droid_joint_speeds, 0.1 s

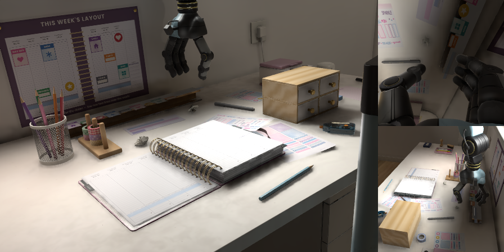R joints 35 75 -4 77 16 25 -50, 671 -453 113, 7 0 -100, 100 1 7, 69, tips 0 -49 176, 30 43 178, 0 43 178, -30 43 178. Torso joints 801. Base. Camera -101 385 361, 65 -68 -36, -74 -66 -9

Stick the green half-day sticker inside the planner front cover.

[-0.22, 0.30, -0.19, -0.42, 0.29, 0.08, 0.72, 0.54, 0.000, 0.029, -0.004, 0.000, 0.016, -0.003, 0.000, 0.016, -0.003, 0.000, 0.016, -0.003, 0.000, 0.000, 0.000, 0.00]
